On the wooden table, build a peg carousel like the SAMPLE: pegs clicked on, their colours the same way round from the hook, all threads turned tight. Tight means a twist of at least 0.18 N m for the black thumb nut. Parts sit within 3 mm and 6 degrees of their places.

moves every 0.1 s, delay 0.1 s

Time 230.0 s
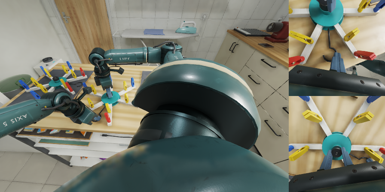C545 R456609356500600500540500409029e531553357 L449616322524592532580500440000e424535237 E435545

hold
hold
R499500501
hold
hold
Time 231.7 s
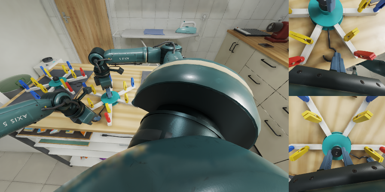C545 R456608356500600500540500409034e531553357 L449616322524592532580500440000e424535237 E435545

hold
R500501500500496500500
R500502500500488500500
R501503500501475500500
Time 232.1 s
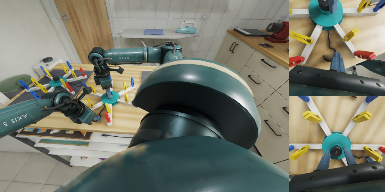C545 R456608356500600500542500409042e531553357 L449616322524592532580500440000e424535237 E435545

R500502500501459500500
R500501500501447499500
R500500500500444499500
R500500500500443500500
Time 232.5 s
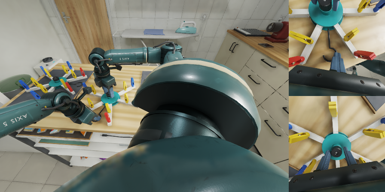C545 R456609356500600500589500454042e531553357 L449616322524592532580500440000e424535237 E435545

R500500501501444500500e500495501
R500501501501443500500
R499500500501443500500
R500500500500444500500
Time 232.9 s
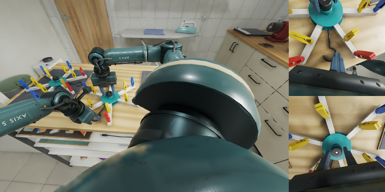C545 R456608356500600500597500525042e531551357 L449615322524592532580500440000e424534237 E435545

R500500500500444500500
R500500501501444500500
R500501500501444500500
R500501500501444500500
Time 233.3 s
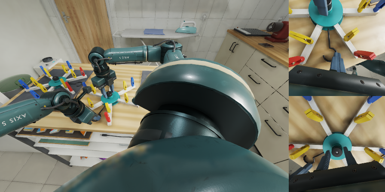C545 R456608356500600500548500588042e531551357 L449615322524592532580500440000e424534237 E435545

R499500500500443500500
R500500501500443499500
R500501501501444499500
R500501500501443500500e500497500
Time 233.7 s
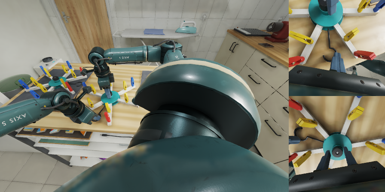C545 R456608356500600500467500594042e531551357 L449615322524592532580500440000e424534237 E435545

R499500500500443500500
R499500500500443500500
R500500500501444500500
R500500500501444500500
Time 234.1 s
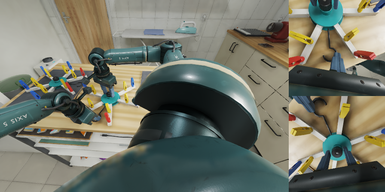C545 R456609356500600500408500539042e531551357 L449616322524592532580500440000e424535237 E435545

R500500501500443500500
R500501501500456500500
R500501501500478500500
hold
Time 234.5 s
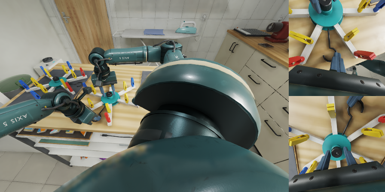C545 R456608356500600500406500465042e531551357 L449616322524592532580500440000e424535237 E435545

hold
R500500500500500500496
hold
hold
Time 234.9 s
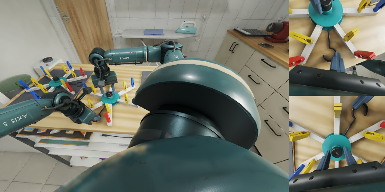C545 R456608356500600500409500460038e531551357 L449616322524592532580500440000e424535237 E435545

R500500500500500500496
hold
R500501500500500500496
hold
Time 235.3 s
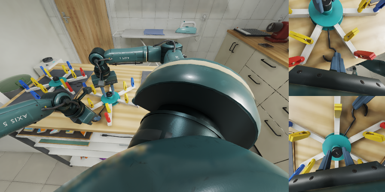C545 R456608356500600500409500460031e531551357 L449616322524592532580500440000e424535237 E435545

R499501501500500499496
hold
R499500501500500500496
R500500500500512500500
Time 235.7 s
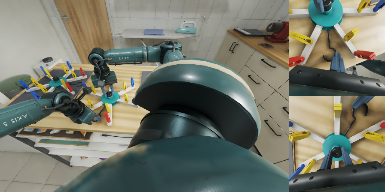C545 R456609356500600500409500459029e531551357 L449616322524592532580500440000e424535237 E435545

R500500500500533500500
R500500500500548500500e500496501
R500500500499554500500
R500500501499555501500
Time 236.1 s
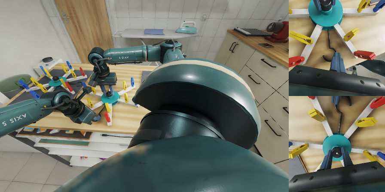C545 R456608356500600500400500510029e531550357 L449615322524592532580500440000e424534237 E435545

R500500501499554501500
R500500501500553500500
R500500501500554500500
R500500500499554500500
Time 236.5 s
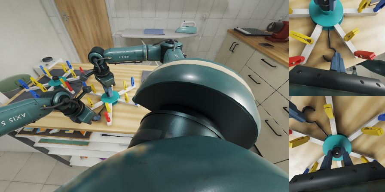C545 R456608356500600500437500577029e531550357 L449615322524592532580500440000e424534237 E435545

R500500500499555500500
R500500500499554500500
R500500500499554500500
R500500499499554500500
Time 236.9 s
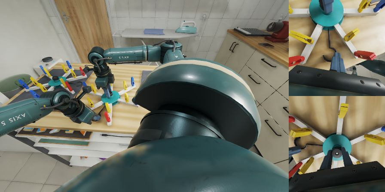C545 R456608357500600501522499598029e531551357 L449615322524592532580500440000e424534237 E435545

R500500499499554501500
R499500499499554501500
R499500499498554501500e500498500
R499500498498554501500
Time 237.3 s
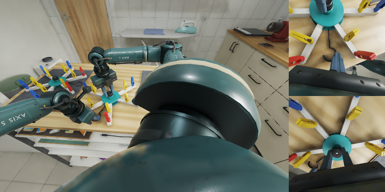C545 R456608357501600501579499561029e531551357 L449615322524592532580500440000e424534237 E435545

R499500498499554501500
R499500498499553501500
R498500498499553501500
R498500498499554501500
